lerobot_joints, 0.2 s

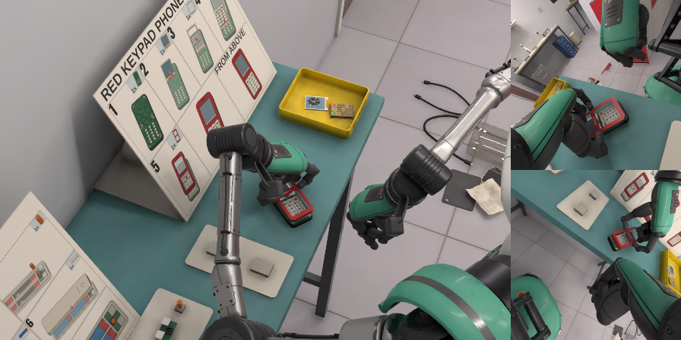R joints 96 24 -92 127 -113 84 -102, 314 48 11, -25 -13 -96, 86 44 -28, 0, tips 21 44 80, 17 48 125, 6 44 74, -10 40 66, -22 38 60. L joints 58 38 -41 96 91 -90 -52, 483 113 20, -1 0 -100, 11 99 0, 27, tips 16 -18 107, 16 -76 108, 6 -45 63, -10 -43 56, -22 -42 51. Torso joints 230. Base. Camera -148 690 1164, 49 -39 -78, -60 -80 2
{"right_j1.pos": 96.4, "right_j2.pos": 23.7, "right_j3.pos": -92.4, "right_j4.pos": 127.5, "right_j5.pos": -113.5, "right_j6.pos": 84.0, "right_j7.pos": -101.7, "right_grip.pos": 0, "right_thumb_x.pos": 21.2, "right_thumb_y.pos": 44.3, "right_thumb_z.pos": 80.3, "right_index_x.pos": 17.5, "right_index_y.pos": 48.1, "right_index_z.pos": 124.7, "right_middle_x.pos": 6.3, "right_middle_y.pos": 43.8, "right_middle_z.pos": 74.1, "right_ring_x.pos": -10.2, "right_ring_y.pos": 39.7, "right_ring_z.pos": 66.0, "right_little_x.pos": -22.1, "right_little_y.pos": 38.5, "right_little_z.pos": 59.9, "left_j1.pos": 58.3, "left_j2.pos": 38.2, "left_j3.pos": -41.2, "left_j4.pos": 95.5, "left_j5.pos": 90.5, "left_j6.pos": -90.1, "left_j7.pos": -51.8, "left_grip.pos": 28, "left_thumb_x.pos": 16.2, "left_thumb_y.pos": -18.3, "left_thumb_z.pos": 107.3, "left_index_x.pos": 16.2, "left_index_y.pos": -75.8, "left_index_z.pos": 107.5, "left_middle_x.pos": 6.4, "left_middle_y.pos": -45.0, "left_middle_z.pos": 62.6, "left_ring_x.pos": -10.2, "left_ring_y.pos": -42.7, "left_ring_z.pos": 56.0, "left_little_x.pos": -21.9, "left_little_y.pos": -41.7, "left_little_z.pos": 50.7, "t1.pos": 230.1, "forward.pos": 0.0, "left.pos": 0.0, "turn_left.pos": 0.0}

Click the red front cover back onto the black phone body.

{"right_j1.pos": 96.4, "right_j2.pos": 23.7, "right_j3.pos": -92.4, "right_j4.pos": 127.5, "right_j5.pos": -113.5, "right_j6.pos": 84.0, "right_j7.pos": -101.7, "right_grip.pos": 0, "right_thumb_x.pos": 21.2, "right_thumb_y.pos": 44.4, "right_thumb_z.pos": 80.3, "right_index_x.pos": 17.0, "right_index_y.pos": 48.1, "right_index_z.pos": 124.8, "right_middle_x.pos": 6.0, "right_middle_y.pos": 43.6, "right_middle_z.pos": 73.8, "right_ring_x.pos": -10.2, "right_ring_y.pos": 39.8, "right_ring_z.pos": 66.4, "right_little_x.pos": -22.1, "right_little_y.pos": 38.4, "right_little_z.pos": 60.2, "left_j1.pos": 58.2, "left_j2.pos": 38.4, "left_j3.pos": -41.2, "left_j4.pos": 95.6, "left_j5.pos": 90.8, "left_j6.pos": -90.3, "left_j7.pos": -51.8, "left_grip.pos": 12, "left_thumb_x.pos": 16.4, "left_thumb_y.pos": -26.3, "left_thumb_z.pos": 105.2, "left_index_x.pos": 17.1, "left_index_y.pos": -67.5, "left_index_z.pos": 105.5, "left_middle_x.pos": 6.4, "left_middle_y.pos": -44.6, "left_middle_z.pos": 62.5, "left_ring_x.pos": -10.4, "left_ring_y.pos": -42.8, "left_ring_z.pos": 55.9, "left_little_x.pos": -21.5, "left_little_y.pos": -41.7, "left_little_z.pos": 50.5, "t1.pos": 230.1, "forward.pos": 0.0, "left.pos": 0.1, "turn_left.pos": 0.0}
